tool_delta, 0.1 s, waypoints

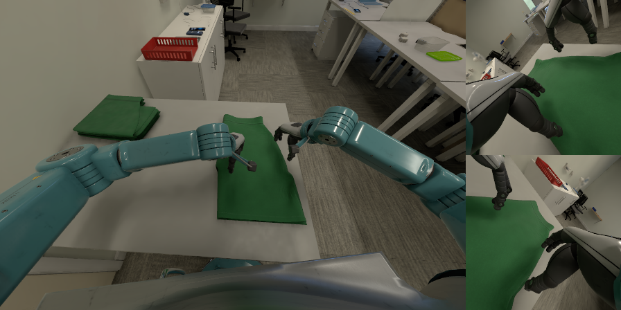R 182 438 348, 0 100 0, -27 0 96, 78, tips 15 0 124, 22 93 125, 4 93 125. L 9 439 301, 1 100 0, -30 0 -95, 81, tips 15 1 125, 21 -95 126, 4 -95 125. Base. Head -6 54. Camera 521, 0 81 58, 100 0 0

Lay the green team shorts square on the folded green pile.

R501491504500500508503t500498500i500501500m500502500 L491501504500500494503t500502500i500498500m500500500 B500500500 E502500
